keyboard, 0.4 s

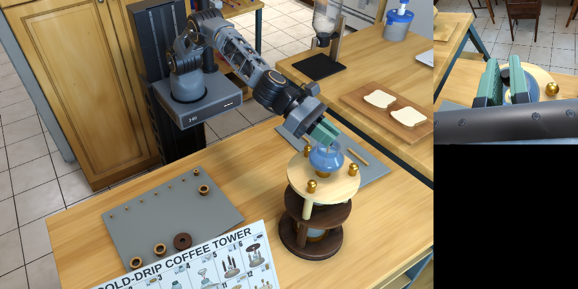R 233 567 604, 70 34 -62, -66 0 -75, 13. Base. Camera 1837, -5 69 72, 100 7 0

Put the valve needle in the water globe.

> f6 x13
